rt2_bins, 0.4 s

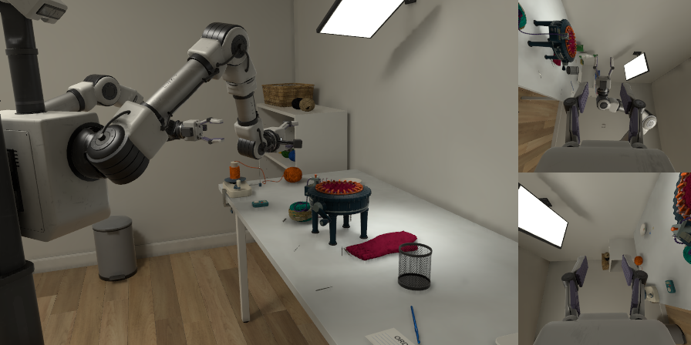R 721 -350 349, 99 -13 0, 0 0 -100, 58. L 717 -61 350, 10 -99 0, -1 0 100, 54. Camera -601 -991 582, 84 49 -24, 50 -87 -4

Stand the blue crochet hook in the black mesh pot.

0 128 127 156 128 128 128 102 128 128 155 128 128 128 112
